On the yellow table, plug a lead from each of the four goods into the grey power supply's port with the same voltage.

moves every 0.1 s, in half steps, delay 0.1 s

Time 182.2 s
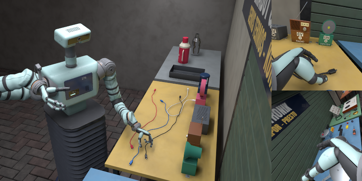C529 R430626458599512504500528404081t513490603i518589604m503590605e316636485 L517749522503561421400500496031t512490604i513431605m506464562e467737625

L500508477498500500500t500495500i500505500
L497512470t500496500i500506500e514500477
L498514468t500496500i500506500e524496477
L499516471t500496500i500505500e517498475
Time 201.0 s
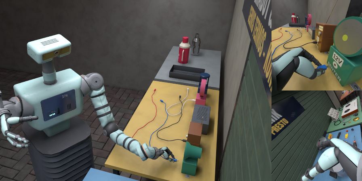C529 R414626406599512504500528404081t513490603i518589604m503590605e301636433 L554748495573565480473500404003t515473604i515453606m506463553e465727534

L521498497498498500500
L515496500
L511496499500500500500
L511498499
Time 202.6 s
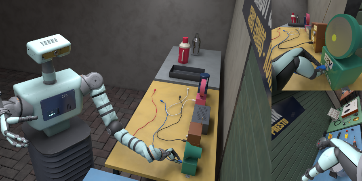C529 R414626406599512504500528404081t513490603i518589604m503590605e301636434 L561748492573565481474500403002t513473604i514454606m506463553e471723531

L518502492
L517502492
L515504491t505468483i508535478
hold
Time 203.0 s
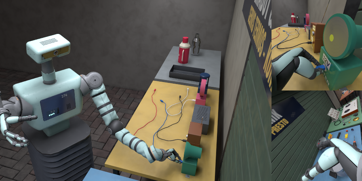C529 R413626406599512504501527404081t513490603i518589604m503590605e301636434 L562748492573565481475500403001t512471603i513452606m506463553e473721529

hold
L507504498t505471486i507534480
L501502502t505475489i507531483
L499502506t504477490i506529485
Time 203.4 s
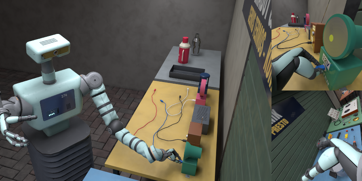C529 R413626406599512504501527404081t513490603i518589604m503590605e301636434 L562748492574565481475500403000t511470603i513451606m506463553e473721529

L497500505t503478491i505526487
L497500505t503479491i505524488
Lt502480492i504523489
Li504522490
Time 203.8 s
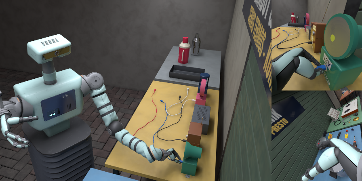C529 R414627406599512504500528404081t513490603i518589604m503590605e301636433 L562748492573565480474500403002t513472604i513452606m506463553e471722530

Lt501481493
Lt501485495i503516493
Lt500495498i501506498
L500496502t500501500i498499500
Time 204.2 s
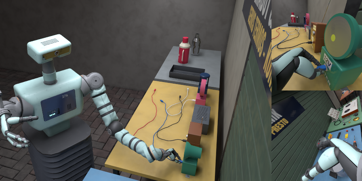C529 R414626406599512504500528404081t513490603i518589604m503590605e301636433 L562748493573565480474500403002t513472604i517453606m506463553e471723531

L500494500i495498500
L500492502t500501500i498498500
L493488504t500502500i499498500
L483480508500502500500t500505500i498494499m500500501
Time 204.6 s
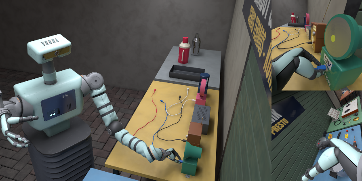C529 R414626406599512504500528404081t513490603i518589604m503590605e301636433 L562748493573565480474500403006t512474604i514450606m506463553e471723531

L464462518500506500500t501510500i499489499m500501505
L446450527500512500500t500514500i499485499m500500504e458536537
L429456542499520498500t500513500i500486500m500500505e445546562
L416470553499526498500t500508500m500500505e432550582
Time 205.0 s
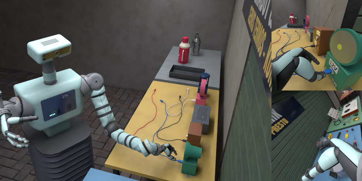C529 R414626406599512504500528404081t513490603i518589604m503590605e301636433 L554741496572565477469500405020t513484604i513440605m506463556e464728535

L412486562498530500500t500503500e427544599
L414498569500534500500m500500503e430534614
L417504574500534498500e432522627
L417508574499534498500e436508638
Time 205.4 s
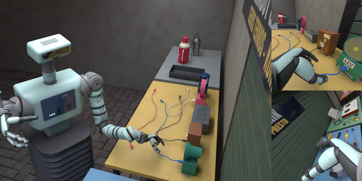C529 R414626406599512504501528404081t513490603i518589604m503590605e301636433 L535737508565564460448499414031t513491604i513431606m506463561e448738557

L417508574498534500500e448488654
L419510576500534500500e454464664
L419512574500536500500e454442666
L417512574498536500500e456418662
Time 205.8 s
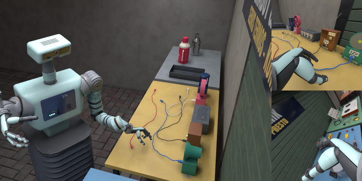C529 R414626406599512504501528404081t513490603i518589604m503590605e301636433 L516739524554563444428500430031t513491604i513431606m506463562e436735590

L420514572498534500500e461396653
L423518565500536500500e468384632
L436526550500534500500e482396596
L453530531498528501500e493424560
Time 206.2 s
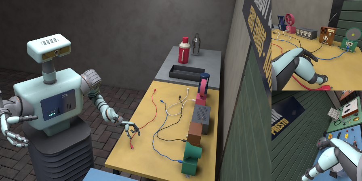C529 R414626406599512504501527404081t513490603i518589604m503590605e301636434 L498742539538563432412500452031t513491604i513431606m506463562e427714623

L479528511500518502500
L497520497500510500500
L501510496
hold
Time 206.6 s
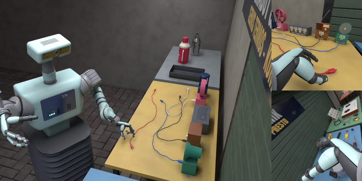C529 R414626406599512504500527404081t513490603i518589604m503590605e301636434 L491749542527562427406500466031t513491604i513431606m506463562e427705631

hold
hold
L503500495t500494500i499504500
L507504487
L510510478500502500500i500505500
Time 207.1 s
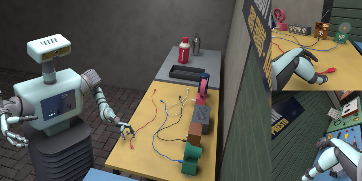C529 R414626406599512504500527404081t513490603i518589604m503590605e301636434 L491749541527562426406500466030t513490604i513432606m506463562e427706630

L512514470t500496500i500505500
L512514468t500496500i500506500e524530477
L511516472t500496500i500506500
L510516478500502500500t500496500i500506500
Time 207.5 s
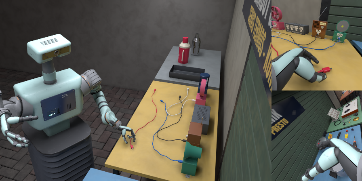C529 R414626406599512504500528404081t513490603i518589604m503590605e301636434 L494752535526562426406500467021t513484604i512438606m506463562e431712626

L508514485t500496500i500507500
L504510493t500496500i500507500
L501504496t500496500i501507500
Lt500496500i501507500
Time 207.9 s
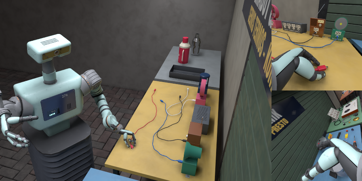C529 R414626406599512504500528404081t513490603i518589604m503590605e301636434 L495756531525562426405500468012t513479604i513446606m506463562e433715622

Lt500496500i501507500
Lt500495500i501507499
Lt500495500
Lt500493498i501508497
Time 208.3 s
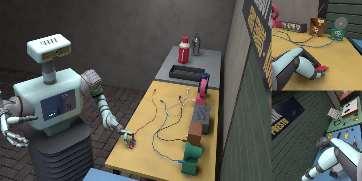C529 R414626406599512504500528404081t513490603i518589604m503590605e301636434 L495756531525562426405500468005t513476605i514453606m506463562e433716622

Lt501486495i503515494m500500497
Lt502480493i504520491
hold
L500498500t501487496i500514494m500500497
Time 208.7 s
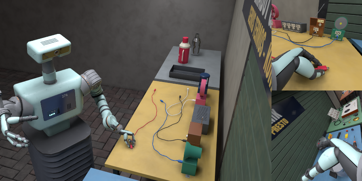C529 R414626406599512504500528404081t513490603i518589604m503590605e301636434 L495756531525562426405500468003t513474604i516455606m506463560e433716622

Lt501491497i501510496
Lt501492498i501509497m500500497
L501490502m500500497
L501476502500496500500
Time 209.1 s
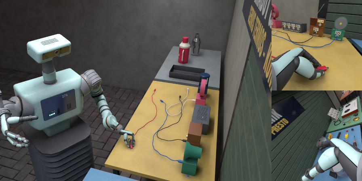C529 R414626406599512504500528404081t513490603i518589604m503590605e301636434 L495756531525562426405500468004t513475604i514454606m506463557e433716622

L516458517500490500500m500500498
L538444537500484500500e511484515
L556442556502480500500m500499498e517478521
L569448569502476500500t501489497e515478520
